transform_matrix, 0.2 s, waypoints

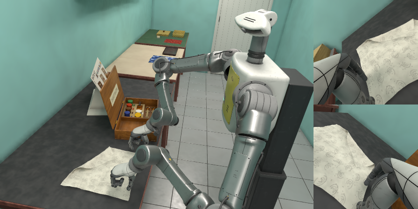R 527 -20 57, 0 0 -100, 100 -6 0, 26, tips 14 21 134, 17 80 135, 7 47 80, -11 43 71. L 544 252 58, 0 0 -100, -100 6 0, 26, tips 14 -22 134, 17 -80 135, 7 -47 80, -11 -44 72. Base. Camera 345 1015 868, 8 -88 -46, -99 -12 6
right matrix: 0.062 0.998 0.002 0.527 0.998 -0.062 0.001 -0.020 0.001 0.002 -1.000 0.057; gripper: 0.026; thumb: 0.014 0.021 0.134; index: 0.017 0.080 0.135; middle: 0.007 0.047 0.080; ring: -0.011 0.043 0.071
left matrix: -0.059 -0.998 0.001 0.544 -0.998 0.059 -0.004 0.252 0.004 -0.001 -1.000 0.058; gripper: 0.026; thumb: 0.014 -0.022 0.134; index: 0.017 -0.080 0.135; middle: 0.007 -0.047 0.080; ring: -0.011 -0.044 0.072
base: 0.000 0.000 0.000

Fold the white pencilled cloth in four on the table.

right matrix: 0.062 0.998 0.002 0.527 0.998 -0.062 0.001 -0.020 0.001 0.002 -1.000 0.048; thumb: 0.013 0.020 0.134; index: 0.016 0.080 0.135; ring: -0.011 0.044 0.072
left matrix: -0.059 -0.998 0.001 0.544 -0.998 0.059 -0.004 0.252 0.004 -0.001 -1.000 0.050; index: 0.016 -0.081 0.135; middle: 0.006 -0.047 0.081
